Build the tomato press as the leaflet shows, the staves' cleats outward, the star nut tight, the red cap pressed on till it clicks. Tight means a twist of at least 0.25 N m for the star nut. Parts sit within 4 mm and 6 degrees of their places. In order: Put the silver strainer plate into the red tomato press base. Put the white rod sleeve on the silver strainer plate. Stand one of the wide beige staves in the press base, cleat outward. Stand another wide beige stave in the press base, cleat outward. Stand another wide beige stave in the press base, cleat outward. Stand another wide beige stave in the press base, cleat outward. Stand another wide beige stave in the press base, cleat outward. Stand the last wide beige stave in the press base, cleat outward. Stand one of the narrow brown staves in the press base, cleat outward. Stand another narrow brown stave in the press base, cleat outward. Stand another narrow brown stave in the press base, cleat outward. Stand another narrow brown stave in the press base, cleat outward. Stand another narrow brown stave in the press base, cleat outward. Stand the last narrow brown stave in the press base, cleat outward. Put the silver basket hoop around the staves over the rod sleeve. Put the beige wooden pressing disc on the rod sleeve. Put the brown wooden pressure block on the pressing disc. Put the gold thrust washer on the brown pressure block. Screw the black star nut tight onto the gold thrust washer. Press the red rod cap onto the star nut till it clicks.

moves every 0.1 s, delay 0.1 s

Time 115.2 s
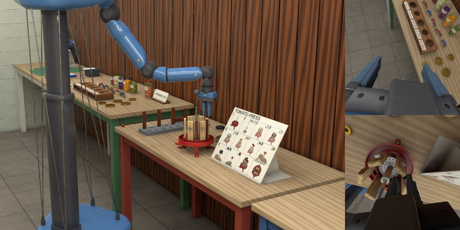C514 R545673946501600501584500445020e465613955 L318619999496574567600500506094e324626999

R496499555503506498500
R491502558503507498500
R487504559503507498500
R484505559504507498500
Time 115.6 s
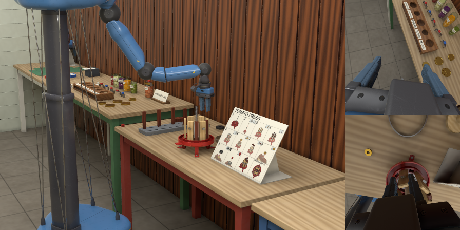C514 R542673971504600504578499437028e459617964 L318619999496574567600500506094e324626999

R482507560504507497500
R482508560503507497500
R482509559503507498500
R482508559503507498500
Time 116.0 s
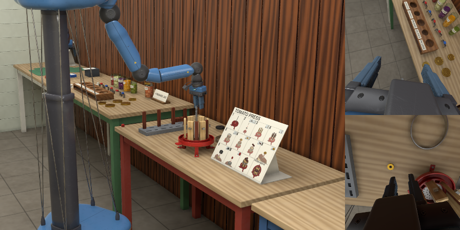C514 R534676998509599508570499429028e452620972 L318619999496574567600500506094e324626999

R482509560503507497500
R483508560503507497500
R483508560503507497500
R484507560504507497500
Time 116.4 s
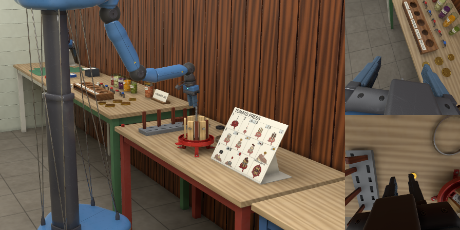C514 R527680999515598511562499421028e448621980 L318619999496574567600500506094e324626999

R484507558503507497500
R485507556503507497500
R486507550503506497500
R488507540502505498500
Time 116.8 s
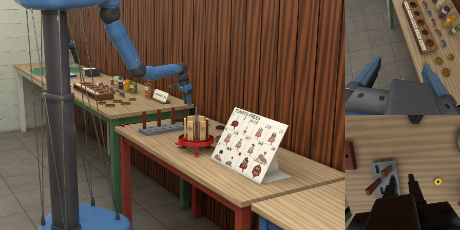C514 R520683999520597513553500415028e448618990 L318619999496574567600500506094e324626999

R492507527501503498500
R496508516501502499500
R498506507
hold
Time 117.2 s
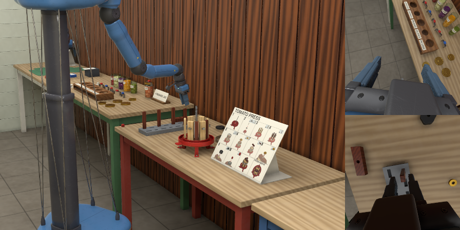C514 R518686999522597513550500413028e448615995 L318619999496574567600500506094e324626999

R500500500
hold
R500501500
R500507500
R500513500
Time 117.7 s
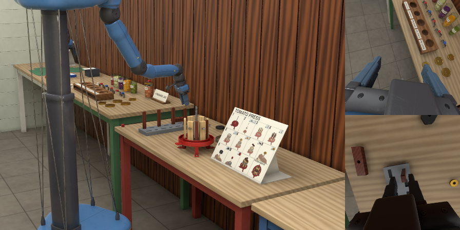C514 R518686999522597513550500414028e449615996 L318619999496574567600500506094e324626999

R500518500
R500520500
R500516500
R500510500500500499472
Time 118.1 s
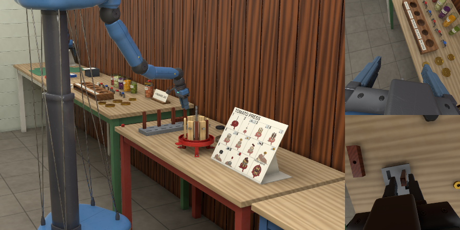C514 R518694999522597513550500414028e450614997 L318619999496574567600500506094e324626999

hold
R499502499500500500500
hold
hold
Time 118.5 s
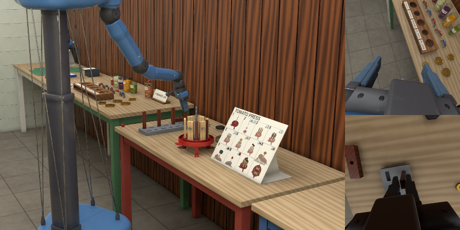C514 R518696999523596513550500414011e450613997 L318619999496574567600500506094e324626999

hold
hold
hold
R500490500
R500479499
